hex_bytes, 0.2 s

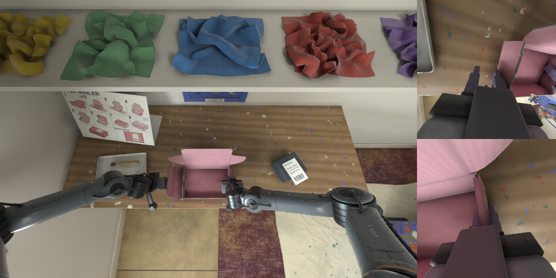R 109 914 132, 0 88 47, 100 0 0, 14. L -205 847 112, 26 94 21, 96 -26 0, 31. Base. Camera 937, 0 93 36, 100 0 0

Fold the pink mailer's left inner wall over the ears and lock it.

800800800800800800DD480D94E7C27D08077F7610800800800
